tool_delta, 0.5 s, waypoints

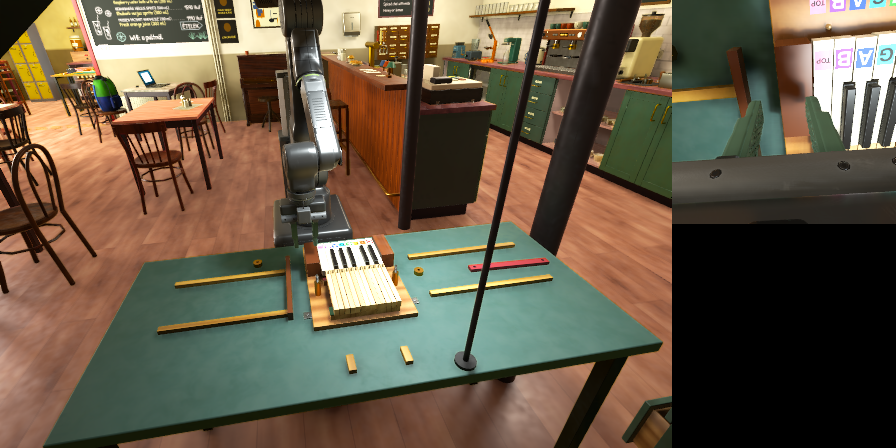R -95 483 775, 0 100 0, 99 0 15, 38. Base. Camera 1323, -2 49 87, 100 3 0

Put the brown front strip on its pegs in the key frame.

R510449511500500500488 B500499500
